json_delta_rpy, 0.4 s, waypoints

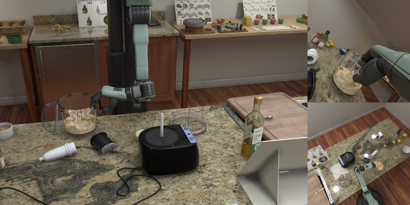R 422 -384 127, -30 -57 -77, -37 -67 64, 15, tips 20 38 148, 27 73 150, 5 69 150, -16 71 146. Base. Camera 1836 -788 873, -80 40 -44, 44 90 1

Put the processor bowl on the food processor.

{"arm": {"position": {"x": 0.7, "y": 1.0, "z": -0.9}, "rotation": {"roll": -0.1, "pitch": 0.1, "yaw": 0.0}, "grip": 0.05, "thumb": {"thumb_x": -0.4, "thumb_y": 7.1, "thumb_z": 0.0}, "index": {"index_x": 0.0, "index_y": 1.0, "index_z": -0.7}, "middle": {"middle_x": 0.0, "middle_y": -6.6, "middle_z": 0.0}, "ring": {"ring_x": 0.0, "ring_y": 0.0, "ring_z": -1.0}}, "base": {"forward": 0.2, "left": 0.0, "turn_left": 0.0}}
